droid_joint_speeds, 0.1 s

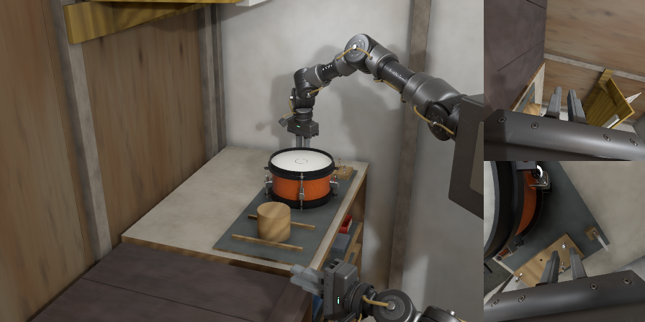R joints -7 109 -50 66 -42 39 -126, 204 -839 88, -1 0 -100, 37 -93 -1, 20. L joints 45 24 -53 100 -17 -9 142, 618 -36 189, 51 -86 -2, 1 -1 100, 14. Torso joints 690. Camera 1016 764 821, -31 -87 -39, -94 35 -3

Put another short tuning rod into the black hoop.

[0.19, 0.00, -0.14, 0.07, 0.04, -0.05, 0.03, 0.82, 0.00, 0.00, 0.00, 0.00, 0.00, 0.00, 0.00, 0.88, 0.000]
